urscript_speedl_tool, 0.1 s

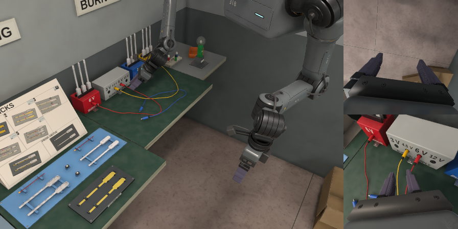R -190 841 1265, -67 74 -4, -7 0 100, 31. L 248 731 621, -14 99 7, 56 2 83, 94. Base. Camera 1719, 1 63 77, 100 -2 0

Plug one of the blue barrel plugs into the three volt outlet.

speedl(in_tool([-0.032, -0.053, -0.021, 0.46, 0.00, -0.53]), a=5) # right
rq_move(170) # right
speedl(in_tool([0.000, 0.000, 0.000, 0.00, 0.00, 0.00]), a=5) # left
rq_move(0) # left
set_base([0.000, 0.000, 0.00])
